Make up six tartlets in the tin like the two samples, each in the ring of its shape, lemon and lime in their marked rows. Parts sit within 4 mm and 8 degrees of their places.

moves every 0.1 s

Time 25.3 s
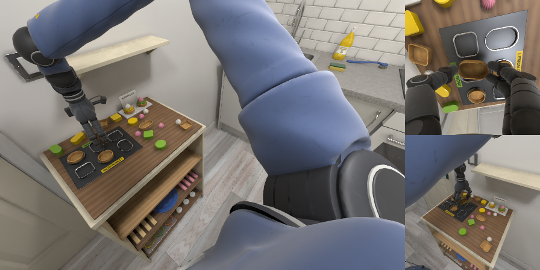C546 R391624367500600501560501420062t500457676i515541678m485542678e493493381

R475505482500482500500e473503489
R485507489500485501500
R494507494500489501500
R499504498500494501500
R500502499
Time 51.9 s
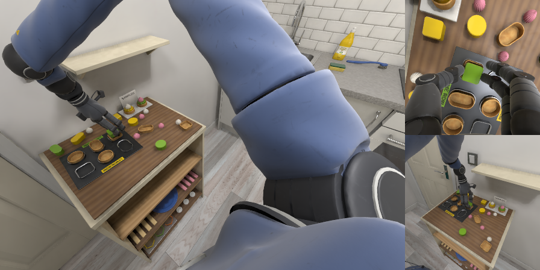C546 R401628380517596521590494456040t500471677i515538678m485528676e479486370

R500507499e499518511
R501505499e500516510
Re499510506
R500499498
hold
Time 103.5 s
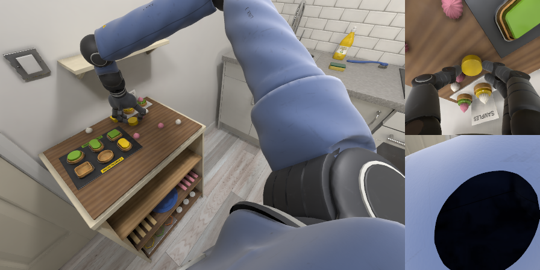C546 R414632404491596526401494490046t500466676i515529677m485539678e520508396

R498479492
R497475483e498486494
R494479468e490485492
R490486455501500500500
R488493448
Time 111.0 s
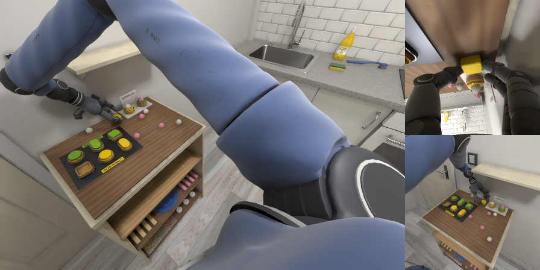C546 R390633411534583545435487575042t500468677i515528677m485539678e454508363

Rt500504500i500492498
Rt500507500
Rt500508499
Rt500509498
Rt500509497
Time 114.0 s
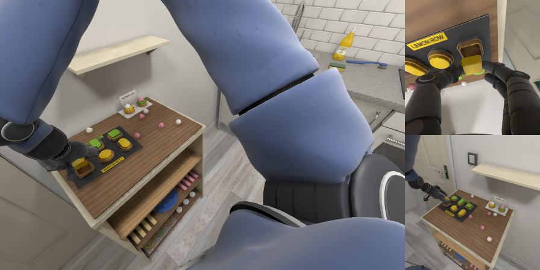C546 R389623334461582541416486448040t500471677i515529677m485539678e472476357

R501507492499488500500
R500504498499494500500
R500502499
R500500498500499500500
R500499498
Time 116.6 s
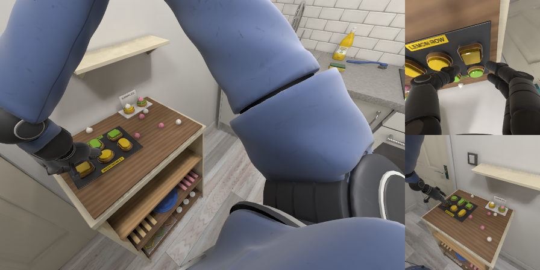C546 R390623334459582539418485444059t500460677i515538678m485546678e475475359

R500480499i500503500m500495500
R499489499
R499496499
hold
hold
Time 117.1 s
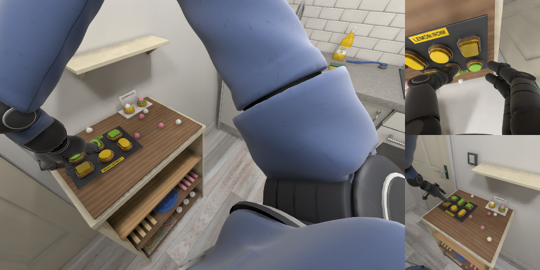C546 R389618334459583539418485444061t500458677i515541678m485541678e478473359

Ri500501500
Rt500493502i500508502m500507502
Rt500479505i500520504m500523504
Rt500459502i500536502m500534502
Rt500459498i500537499m500541498
Rt500474496m500529496
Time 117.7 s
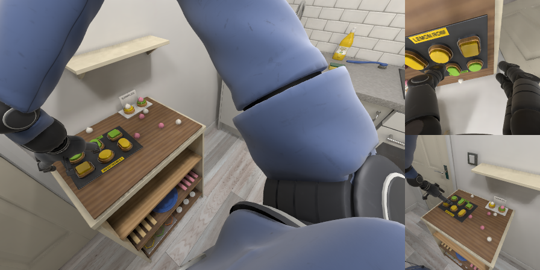C546 R389618334459582539418485444131t500421681i515574681m485574682e478472359

Rt500487496i500517497
Rt500494498
hold
R502499500t500503499i500497499m500497499
R508499505499500499500t500513500i500488500m500489500
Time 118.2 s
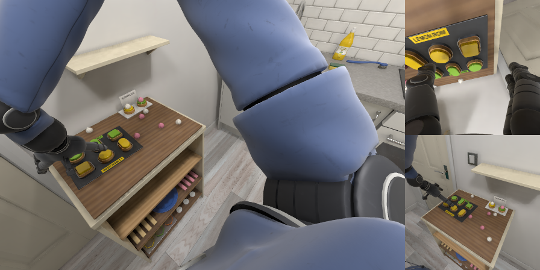C546 R390618334459582539418485444152t500408677i515589679m485589679e478473359

R516500513498499498500m500489500
R527501523496498496500t500511500i500489500m500489500e542506530
R536502531495497495500t500508499i500490499m500490499e556507536
R540502535495496494500i500489499m500490499e564510538
R542502536495496494500t500505500i500489500m500489500e566513536
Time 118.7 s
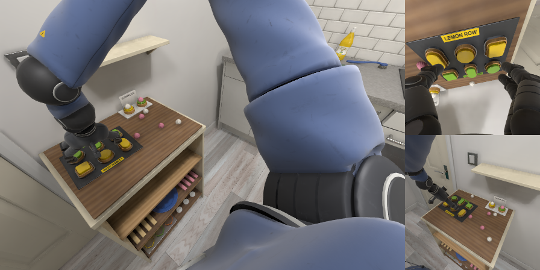C546 R404619347463588531420487442122t500426677i515570678m485570678e501475373

R542502536494497493500t500506500i500488500m500488500e566513531
R541502536494497493500t500508500i500487500m500488500e565513525
R541502536495497493500t500509500i500488500m500488500e562514521
R542503536496496493500t500509500i500488500m500488500e559515517
R542503536495496493500t500509500i500488496m500488497e556514513
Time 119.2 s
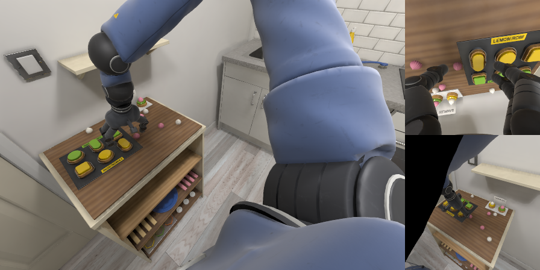C546 R426621366472594520423490437094t500436677i515553678m485553678e534481385

R542503536495497492500t500509500i500488491m500488492e553516511
R541502536496497492500t500509500i500487485m500488486e554531517
R541503536496496492500t500509500i500488486m500488485e555548522
R542504537496496492500t500511495i500490491m500489490e553555521
R542505537497496492500t500512490i500497496m500496495e546553516
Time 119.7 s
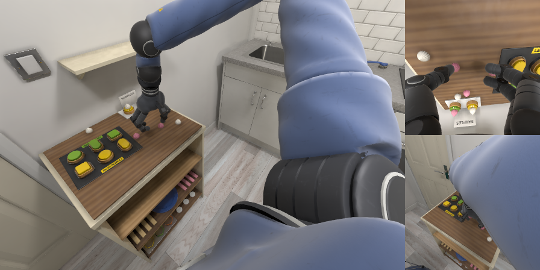C546 R446623384481598510426493433063t500449677i515534662m485535663e563499394

R542505536497496492500t500512486i500497499m500497499e536537508
R540505535497497491500t500512487m500498500e526518502
R535506530497496491500t500509493i500499500m500499500e514508500
R528507524497496491500t500500503i500497499m500497499e504505501
R518508516498497493500t500495504i500499500m500499500e495503502
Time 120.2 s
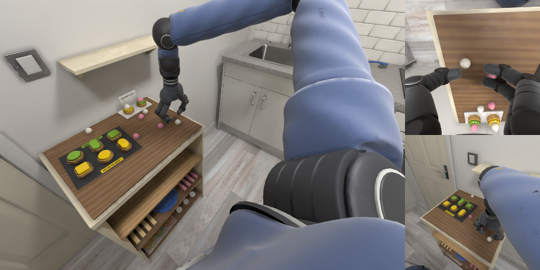C546 R468627402495600501432498427041t500467661i515530660m485530660e576510395

R507508507499498495500t500500497e490502503
R502505501500499496500t500504494e490499502
R500502499
hold
Rt500502500
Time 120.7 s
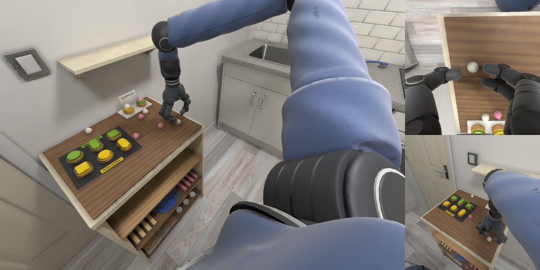C546 R470630405500600500433500426039t500468658i515529660m485529660e573509396

hold
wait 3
R499498498
hold
hold
hold
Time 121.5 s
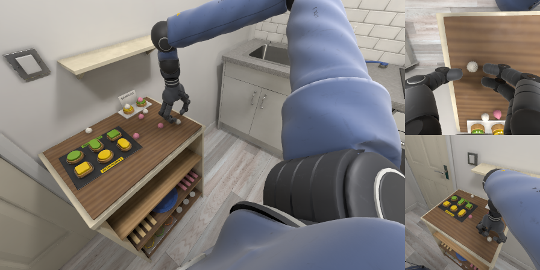C546 R470630405500600500433500426038t500469658i515529660m485529660e572509396

R499505499t500505500i500495500m500495500
R499512499
R499516499i500495500m500495500
R500515499t500503500i500495500m500495500
R500511499i500495500m500495500
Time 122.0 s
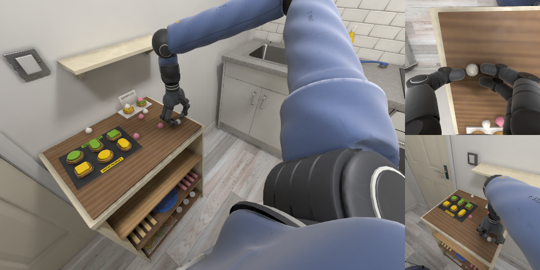C546 R470636405500600500433500426027t500474659i515524660m485524660e571512397

R500507499t500503500i500495500m500495500
R500503498t500503500i500495500m500495500
Rt500504500i500495500m500495500
Rt500504500i500495500m500495500
Rt500499500i500499500m500498500
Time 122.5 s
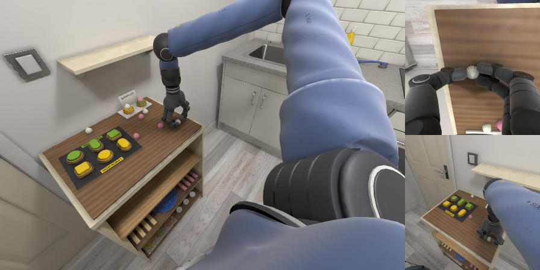C546 R470638405500600500433500426017t500478659i515517661m485517661e571514398

R500498499t500501499i500499499m500499499
R500496499t500503498i500498498m500498498
R499491499
R496486496t500504498i500497499m500497498
R487483489e491490499
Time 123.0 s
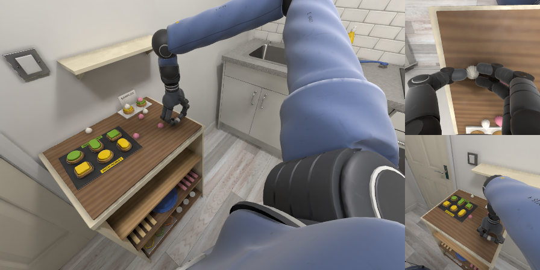C546 R469635404500600500433500426017t500478658i515517660m485517660e571513397

R477482481e480487500
R467484475e469487501
R462488471e465490502
R460490469e462493502
R460491469500499501500e462493500
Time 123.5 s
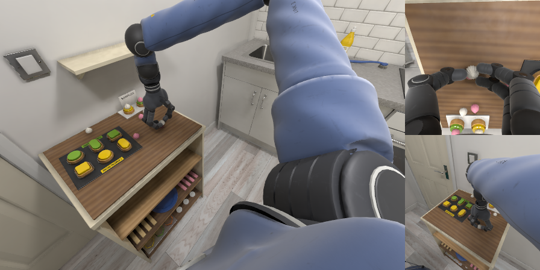C546 R451628390501600501433501425017t500478658i515517660m485517660e554506397

R460492469e461493499
R461493469e460495499
R461493469e459496498
R461494469e459497496
R460494469e459498495
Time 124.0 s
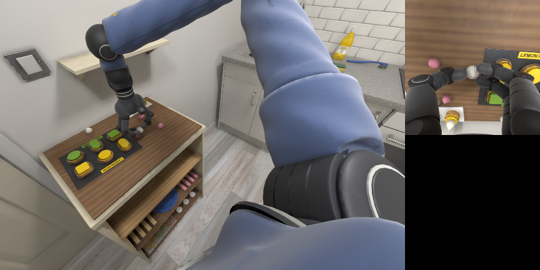C546 R433626377500600501434501425017t500478658i515517660m485517660e532501396

R461496470e459499494
R465499473e462501494
R472502477
R483505486
R493506493
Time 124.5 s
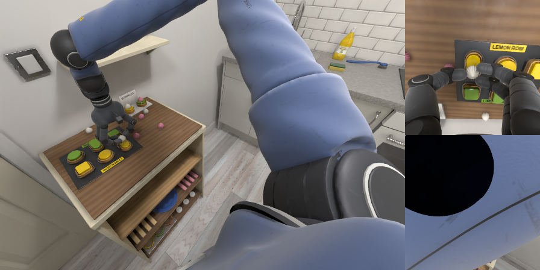C546 R417626365500600501434501425017t500478658i515517660m485517660e514501393

R499505498
R500502499
hold
hold
hold
R500503498
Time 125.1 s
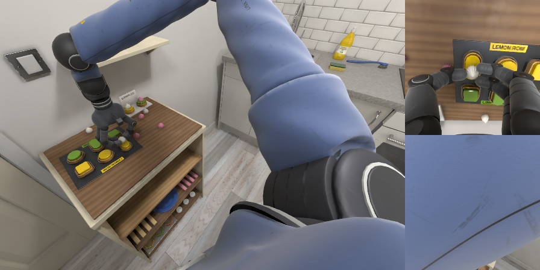C546 R416628364500600501434500425017t500478658i515517660m485517660e513502393

R500506498
R500507498
R499504499
hold
hold
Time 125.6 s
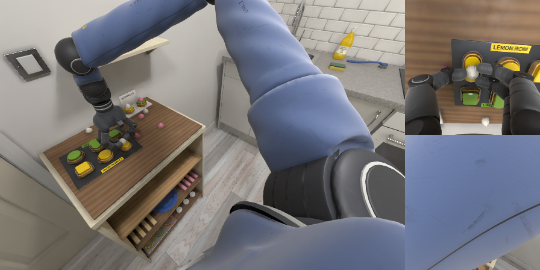C546 R416631364500600500434500425017t500478658i515517660m485517660e512504394

hold
R500500499t500502499i500498499m500498499
R500501498t500501500i500499500m500499500
Rt500498500i500502500m500502500
Rt500497500i500503500m500503500
R500496499t500495500i500505500m500505500
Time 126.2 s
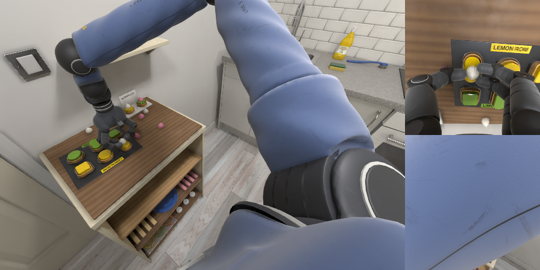C546 R416631364500600500434500425020t500476658i515518660m485518660e512505394

R500492499t500492500i500510500m500509500
R500486499t500494500i500510500m500510500
R500482499e504490497
R500479503501502501500e508488497
R501481510502503502500
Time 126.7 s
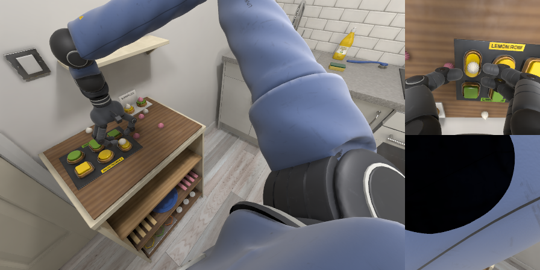C546 R416625365499600501433500426038t500469658i515529660m485529660e515500392

R503488526502504502500
R504496541503505502500
R504501549503506503500
R504503549504506503500e520508507
R505503548504506503500e517506505
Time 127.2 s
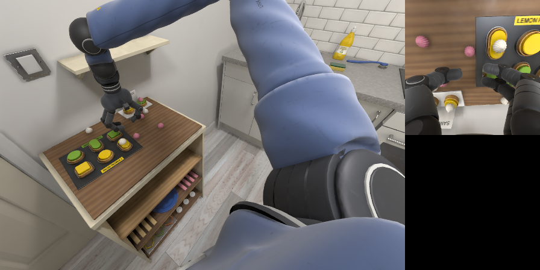C546 R418623386495600505427500432038t500469658i515529660m485530660e524502395

R505502547505506503500e515507505
R504503547505506503500e514510506
R504505546505506503500e512511506
R504507541505507503500e510510505
R503509532505506503500
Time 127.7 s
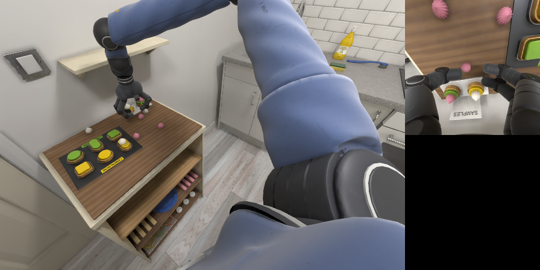C546 R420626410491599513419500441038t500469658i515529660m485530660e530505397

R502510518504505503500
R501509506503504502500
R500505500
R499501498
R499499498
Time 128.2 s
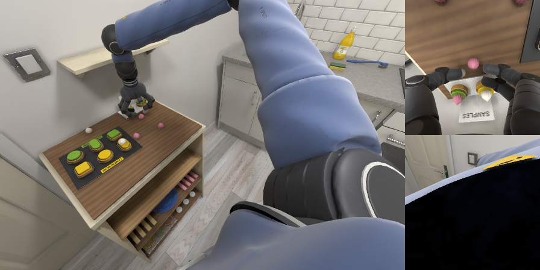C546 R420630416489598517416500446038t500469658i515529660m485530660e532508398

hold
hold
R500505498t500507500i500495500m500495500
R500512497
R500515498i500495500m500495500
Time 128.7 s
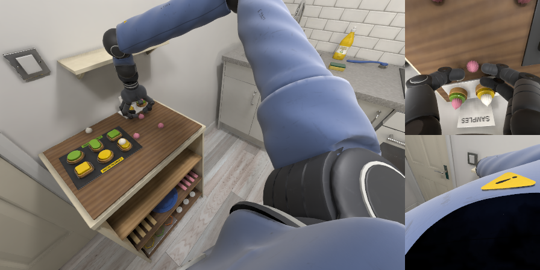C546 R420634416489598517416500446029t500474658i515525660m485526660e531510399

R500514499i500495500m500495500
R500510499t500501500i500495500m500495500
R500507498t500502500i500495500m500495500
Rt500503500i500495500m500495500e499502501
Rt500504500i500495500m500495500
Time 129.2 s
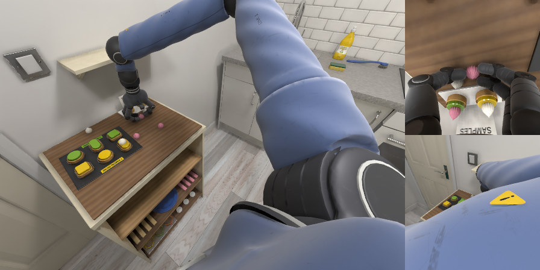C546 R420638416489598517416500446019t500477659i515519660m485519660e530513399

Rt500504500i500495500m500495500
Rt500499500i500498500m500498500
R500498499t500501499i500499499m500498499
R500497499t500502498i500498498m500498498
R500491498t500503498
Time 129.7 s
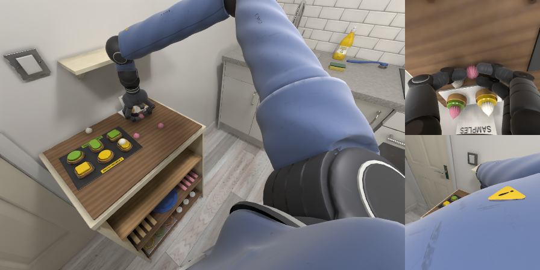C546 R420638416489598517416500446017t500478659i515517660m485517661e530513399

R498486496501499500500t500504498i500497499m500497498
R493481488501497500500
R488479478500495500500
R482481468500494500500e487489494
R479485462500494500500e482490494
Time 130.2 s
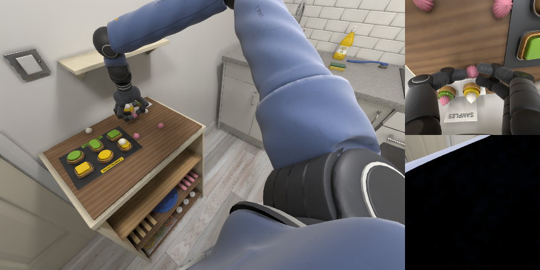C546 R415629406487598517420500439017t500478658i515517660m485517660e528507397

R477488460500494500500e479492494
R477489460500493500500e479493494
R477491459500493500500e477495494
R478493459500493500500e477496494
R481497463499494500500e479499495
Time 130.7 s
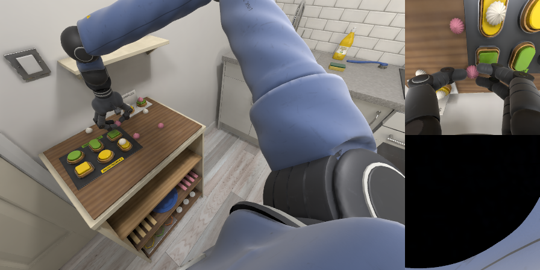C546 R403625385485598516428501430017t500478658i515517660m485517660e516503394

R484501470499494500500e483502497
R491505483500495500500e491505500
R496507492500496501500e497507502
R499505498
R500501499500499500500
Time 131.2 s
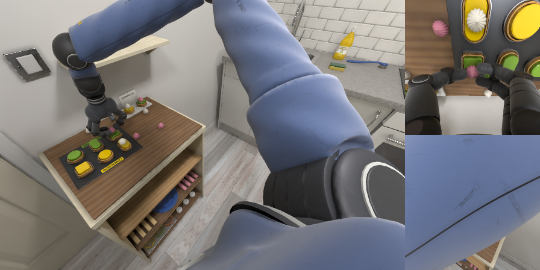C546 R400628379484598514433500426017t500478658i515517660m485517660e511503393

R500500499500499500500
hold
hold
hold
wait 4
R501502499
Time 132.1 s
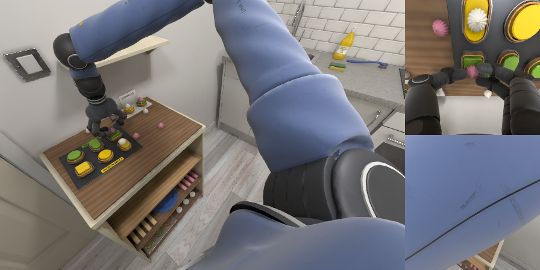C546 R400628379484598514434500425017t500478658i515517660m485517660e511504393

R501505499
R501506499
R500504499
hold
R500500498
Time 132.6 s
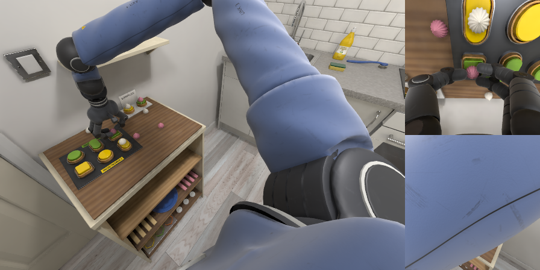C546 R400631379484598514434500425017t500478658i515517660m485517660e511505393

hold
hold
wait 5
R500500499t500502499i500498499m500498499
R500501499t500501500i500499500m500499500
Rt500499500i500501500m500501500
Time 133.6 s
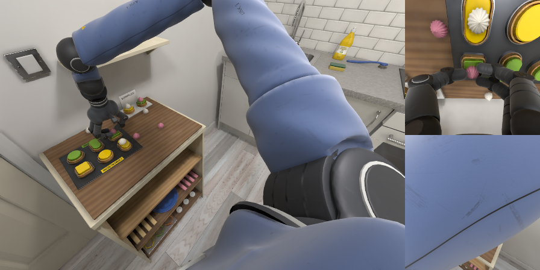C546 R400631379484598514434500425017t500478658i515517660m485517660e510505393

R500499499t500497500i500503500m500503500
R500496498t500495500i500505500m500505500
R500492498t500493500i500510500m500509500
R500486499t500494500i500510500m500509500
R500481500
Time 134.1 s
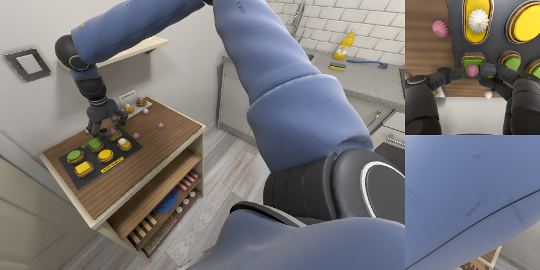C546 R400628379484598514434500425032t500471658i515525660m485525661e511504393

R502479503500501501500
R505480510500501502500e515492500
R511488525500501503500
R517496539500502503500
R521502546500502504500
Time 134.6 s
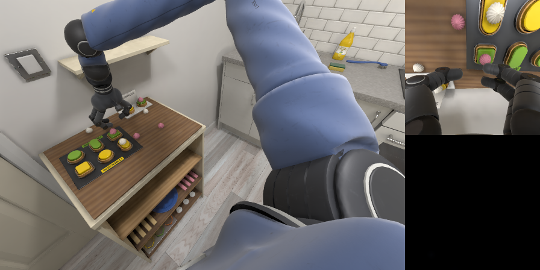C546 R403621387481597514433498426037t500469658i515529660m485529661e522502395

R522503547500502504500e540514511
R522503546501502504500e538513509
R520502545501502505500e535513507
R521504545501502505500
R521505545501502504500
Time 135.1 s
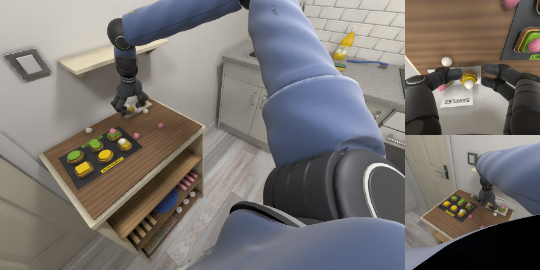C546 R415624415473595515430491429037t500469659i515529660m485529661e542509399

R519507539501501504500
R514508531501501504500e523515504
R509509517501502504500e516512503
R503508506
R500505500501501502500
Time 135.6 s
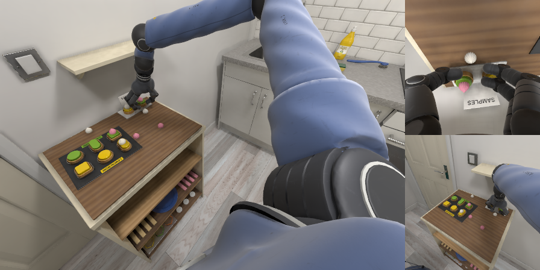C546 R421628428468593516429488431037t500469659i515529660m485529661e551515400

R499502499
hold
hold
hold
R501505498t500501500i500499500m500499500
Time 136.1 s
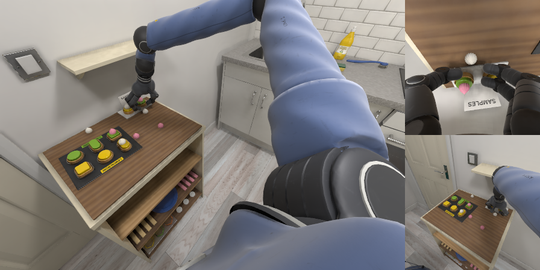C546 R421630429467593517429487431037t500469659i515529660m485529661e552516401

R502511498
R501515498
R500514499
R500511498
R500507498
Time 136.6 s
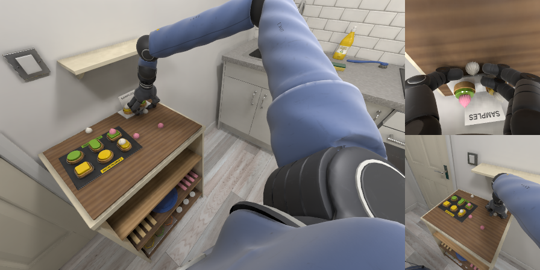C546 R422637428467593517429487431035t500470658i515528660m485528661e552520402

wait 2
R500498499
hold
Rt500504500i500496500m500495500
Rt500505500i500495500
Ri500495500m500494500
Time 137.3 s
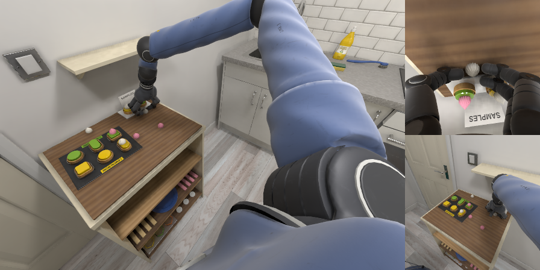C546 R421638428467593517429487431032t500472659i515527660m485526661e552521402

Rt500503500i500495500m500494500
Rt500502500i500495500m500494500
Rt500503500i500495500m500494500
Rt500503500i500495500m500494500
Rt500501500i500499500m500494500
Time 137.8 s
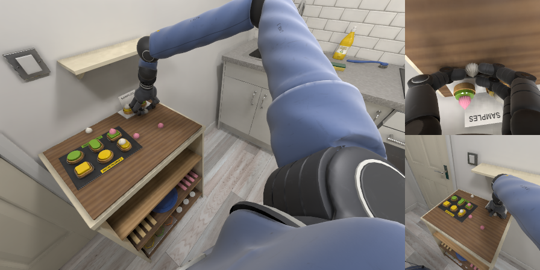C546 R421638428467593517429487431020t500476659i515520660m485517661e552521402

Rt500499500m500494500
Ri500500499m500494499
Rm500494499
Rt500503499i500498499m500499499
Rt500505498i500497499m500500499
